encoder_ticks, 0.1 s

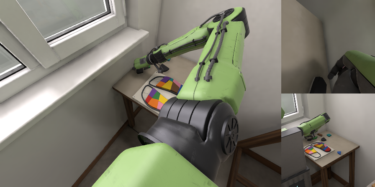R joints -42 101 97 2 47, 482 -483 32, 38 -36 -85, 69 73 0, 38, tips 15 10 124, 15 83 126, 6 43 74, -10 40 66. Torso joints 628. Base. Head -49 55. Camera 97 -54 571, 37 -43 -82, -75 -66 0
1572,3192,3153,2068,2581,38,15,10,124,15,83,126,6,43,74,-10,40,66,628,0,0,2048,1493,2679

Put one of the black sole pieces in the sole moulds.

1571,3191,3152,2068,2581,38,15,9,124,15,84,126,6,43,74,-10,40,65,616,0,0,2048,1494,2679
